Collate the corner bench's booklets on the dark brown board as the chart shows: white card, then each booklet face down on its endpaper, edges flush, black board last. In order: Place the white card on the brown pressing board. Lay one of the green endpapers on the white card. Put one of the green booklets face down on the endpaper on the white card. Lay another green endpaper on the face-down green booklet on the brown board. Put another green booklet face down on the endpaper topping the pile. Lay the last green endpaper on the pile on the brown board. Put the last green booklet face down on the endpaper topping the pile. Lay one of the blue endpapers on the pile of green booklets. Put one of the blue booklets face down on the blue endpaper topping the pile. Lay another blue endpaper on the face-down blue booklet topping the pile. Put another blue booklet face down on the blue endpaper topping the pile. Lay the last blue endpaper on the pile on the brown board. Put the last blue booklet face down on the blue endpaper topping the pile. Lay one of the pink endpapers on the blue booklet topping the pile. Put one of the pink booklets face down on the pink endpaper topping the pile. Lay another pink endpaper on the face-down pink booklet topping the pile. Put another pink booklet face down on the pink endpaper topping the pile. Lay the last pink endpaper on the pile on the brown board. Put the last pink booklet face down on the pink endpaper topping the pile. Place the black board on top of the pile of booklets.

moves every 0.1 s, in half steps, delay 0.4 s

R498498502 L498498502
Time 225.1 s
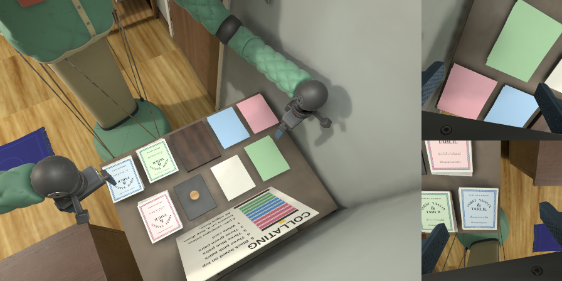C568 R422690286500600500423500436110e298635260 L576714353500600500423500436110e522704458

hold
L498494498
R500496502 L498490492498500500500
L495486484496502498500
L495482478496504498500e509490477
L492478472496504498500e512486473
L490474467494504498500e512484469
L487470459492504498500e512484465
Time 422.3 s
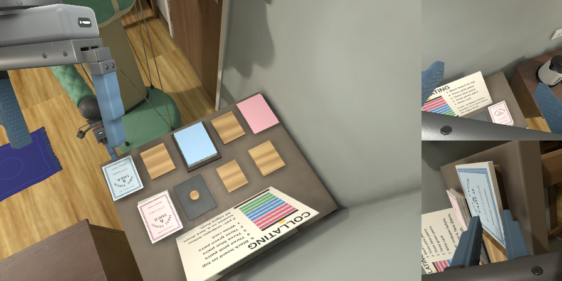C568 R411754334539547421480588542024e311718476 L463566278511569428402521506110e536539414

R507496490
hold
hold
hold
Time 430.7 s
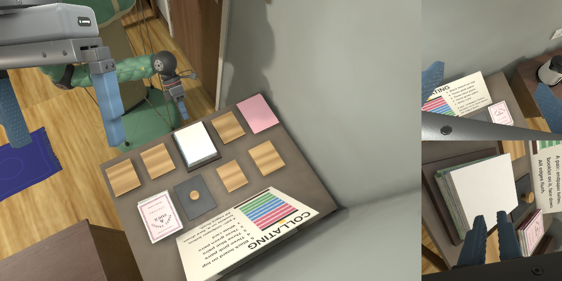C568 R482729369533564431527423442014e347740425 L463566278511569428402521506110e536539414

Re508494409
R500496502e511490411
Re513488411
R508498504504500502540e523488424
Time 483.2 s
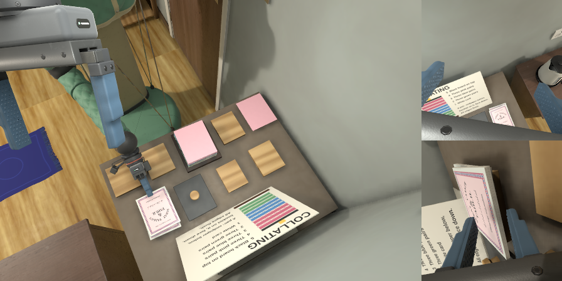C568 R449753299541547422478588542036e342738436 L463566278511569428403521506110e536539414

R500482502492500496500
R500468502486500493500e507498510
R500464502483500491500e502500506
R500468502483500491464e496500500
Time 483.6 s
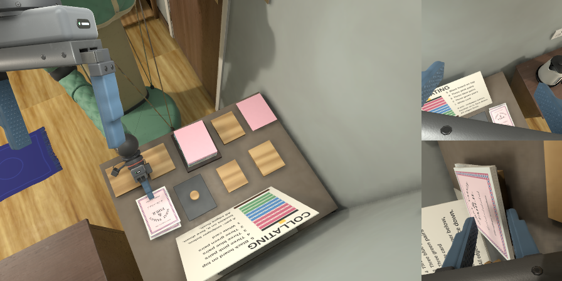C568 R450753297541547422478588542036e343739434 L463566277511569428403521506110e536539414

R500480502e500502496
Re504500494
hold
hold
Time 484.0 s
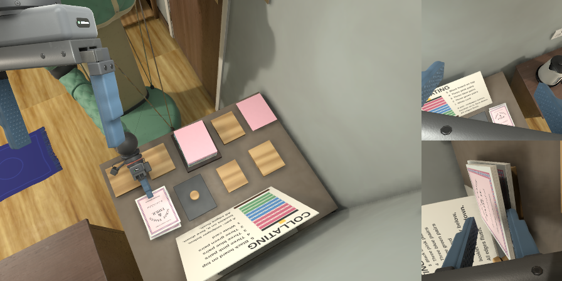C568 R450748297543539418482592535036e343738436 L463566278511569428403521506110e536539414

R498498502
R500494502500500502500
R502474506494498506500
R507448510489496511500e493504480
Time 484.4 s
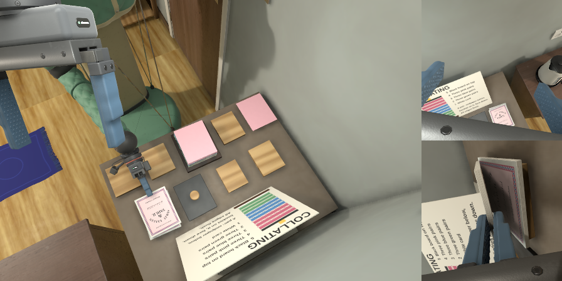C568 R451746297544534417484594530006e342738437 L463566278511569428403521506110e536539414

R509426517483492519500
R513416523478488527500
R520426535472484538500
R525438547469482550500e467504450
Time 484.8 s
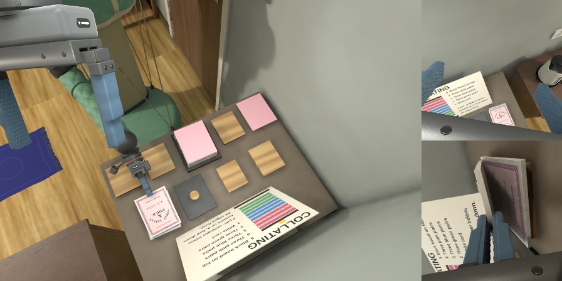C568 R451744297543533416483594529005e342738437 L463566278511569428403521506110e536539414

R534446564464478564500e460502438
R539452576459476577500e462502428
R541458586453472585500e467500424
R544464591452470591500e477500419
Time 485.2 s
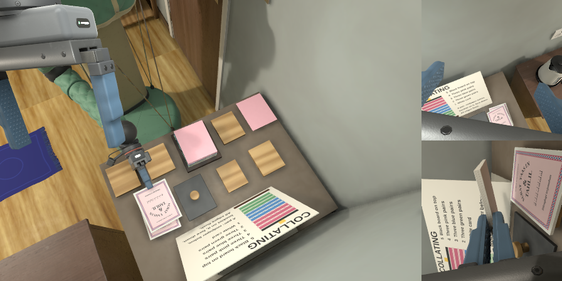C568 R454728303544529415458590509005e335739430 L463566278511569428403521506110e536539414

R544472589454472591500e491500420
R541482586453474589500e503500424
R539494580455474585500e510500431
R539502578455474587500e516500437
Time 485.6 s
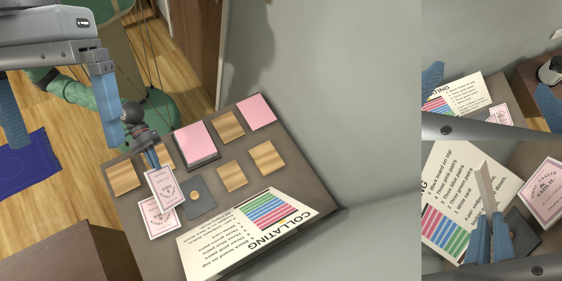C568 R462719319543527414418551475005e327738416 L463566277511569428403521506110e536539414

R539512578455474589500e525500442
R539520578454474591500e531500446
R539524576454474591500e535500452
R536524572457476587500e538500460
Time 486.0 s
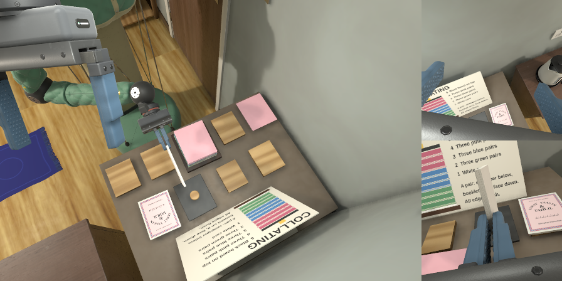C568 R470716336543525413414482452005e327738403 L463566277511569428403521506110e536539414

R532524566461478581500e540500467
R528522558464482570500e538502474
R523518547471486558500e533502480
R516512537479488543500
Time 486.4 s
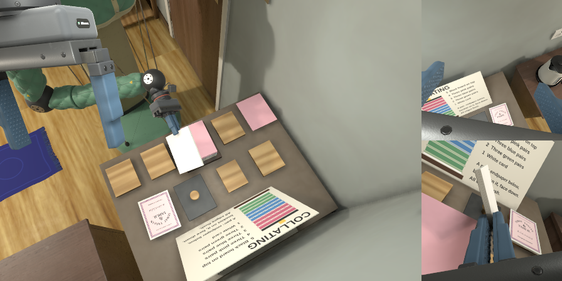C568 R477721352542524413455421457005e332738394 L463566277511569428403521506110e536539414

R509506519489494523500
R502500508495498508500
hold
hold
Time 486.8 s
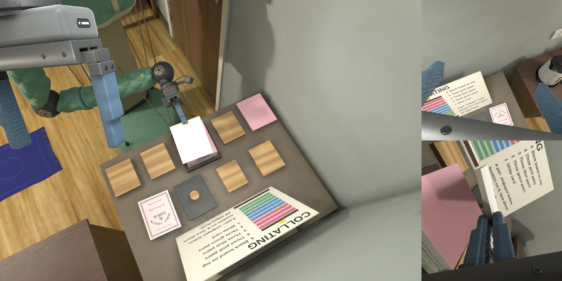C568 R483725363542523412503403476005e338738390 L463566278511569428403521506110e536539414

R498514504496496496500
R496532504492492495500
R494542504488490495500
R496538506490492495500
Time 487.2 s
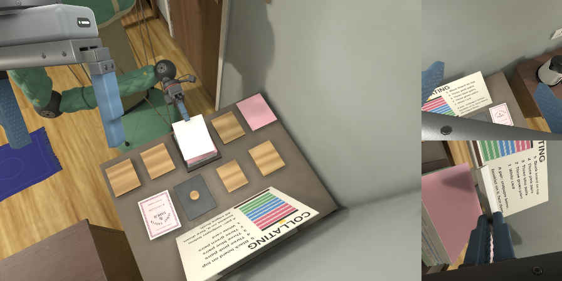C568 R483726365542522412510403480005e339738390 L463566278511569428403521506110e536539414

R498532504
R500522502498498500500
R500512502
hold
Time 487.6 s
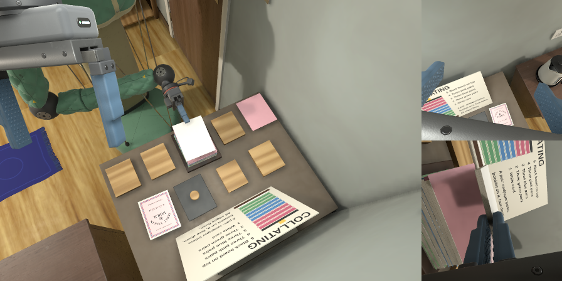C568 R483732365546517413508401485005e335737387 L463566278511569428403521506110e536539414

hold
hold
hold
R500498502500500500514
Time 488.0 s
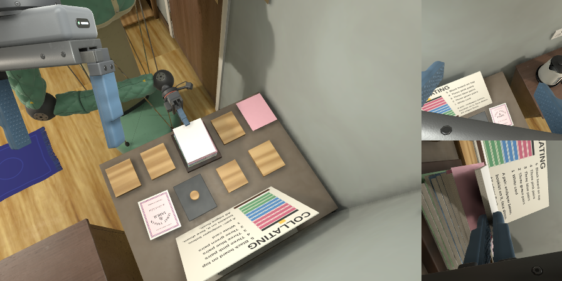C568 R483737365548514414507401488005e333737387 L463566278511569428403521506110e536539414

R500498502500500500509
hold
hold
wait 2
R500498502508500504500e508500496
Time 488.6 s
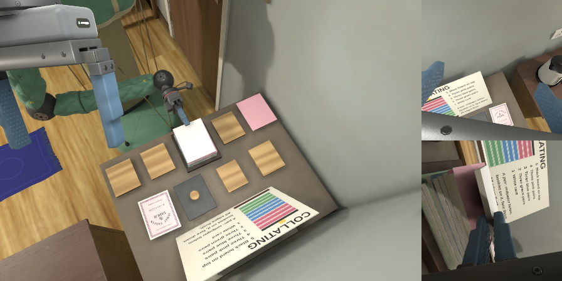C568 R483737365548514414507401488018e333737387 L463566278511569428403521506110e536539414

R500500504525500513500
R498502504537500520500
R496504506544500523500
R495502512539500522500
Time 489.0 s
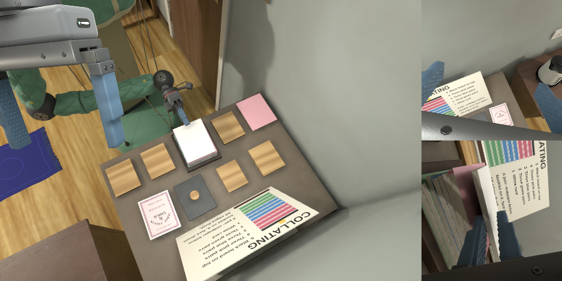C568 R483738365548517414508401486014e333737386 L463566278511569428403521506110e536539414

R489498523529500516500e519506515
R487484523519500511500
R493462512517500509500
R498444506517500509500
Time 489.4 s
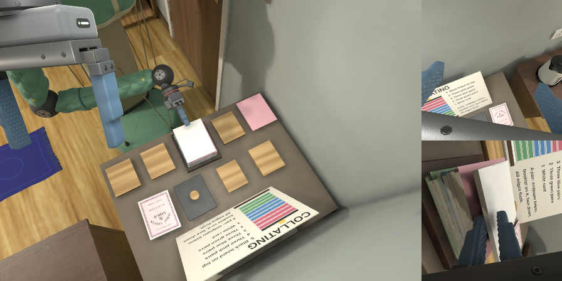C568 R482739366543546423522411459014e336738392 L463566278511569428403521506110e536539414

R500438502517500509500
R498452502512500507500
R498474502
R500490502
